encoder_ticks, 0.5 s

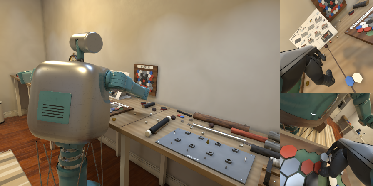R joints 79 24 -77 109 95 -69 -44, 370 20 21, -2 4 -100, -53 85 4, 16, tips 17 25 107, 17 67 108, 6 45 63. L joints 77 69 -56 116 75 -63 16, 543 281 115, 4 -2 -100, -88 48 -5, 23, tips 16 -20 106, 16 -73 107, 7 -43 74. Torso joints 179. Base. Camera -766 -557 446, 95 20 -22, 22 -98 5
2950,2318,1169,3285,3133,1258,1546,16,17,25,107,17,67,108,6,45,63,2927,2836,1415,3365,2898,1326,2231,23,16,-20,106,16,-73,107,7,-43,74,179,0,0,2048

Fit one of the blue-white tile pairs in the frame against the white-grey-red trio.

2947,2319,1168,3287,3132,1259,1545,21,17,21,107,17,71,108,6,44,65,2927,2835,1415,3365,2898,1326,2231,23,16,-20,106,17,-73,108,7,-44,73,179,0,0,2048
